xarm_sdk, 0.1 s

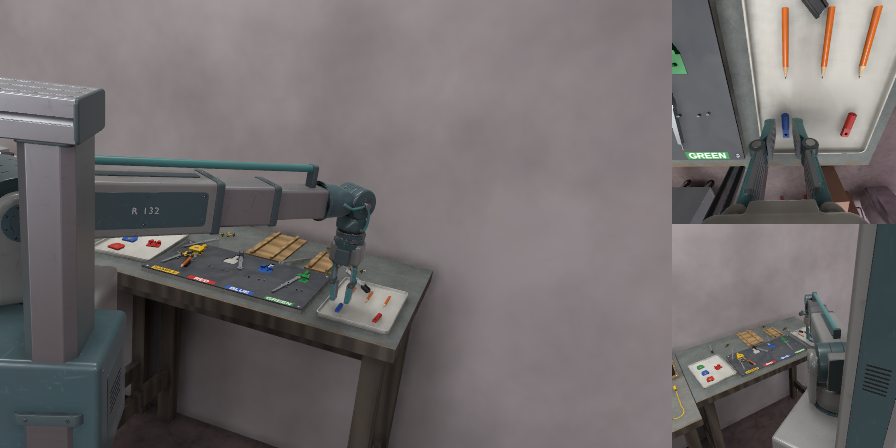R 401 -570 39, 0 0 -100, -40 -92 0, 21. Base. Camera -797 -334 607, 94 -16 -31, -12 -98 13
arm.set_servo_cartesian([400.9, -570.0, 39.4, -180.0, -0.2, -23.8])
arm.set_gripper_position(188)
base.move(0.0, 0.0, 0.0)

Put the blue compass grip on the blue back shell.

arm.set_servo_cartesian([400.0, -571.5, 36.2, -180.2, -0.1, -23.8])
base.move(0.1, 0.1, 0.0)
